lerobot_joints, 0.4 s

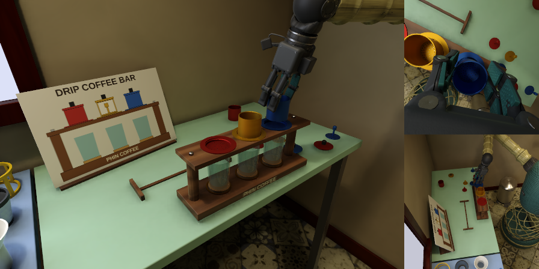R joints 119 51 84 127 99 86 -112, 601 -138 222, 29 3 -96, 14 -99 1, 55. Torso joints 460. Camera 210 367 433, 74 -50 -45, -58 -82 -3
{"j1.pos": 119.2, "j2.pos": 50.8, "j3.pos": 83.9, "j4.pos": 126.9, "j5.pos": 98.9, "j6.pos": 86.3, "j7.pos": -112.0, "grip.pos": 49, "t1.pos": 459.7}

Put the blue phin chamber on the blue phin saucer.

{"j1.pos": 118.1, "j2.pos": 51.0, "j3.pos": 82.8, "j4.pos": 127.9, "j5.pos": 97.0, "j6.pos": 85.1, "j7.pos": -111.3, "grip.pos": 44, "t1.pos": 459.7}
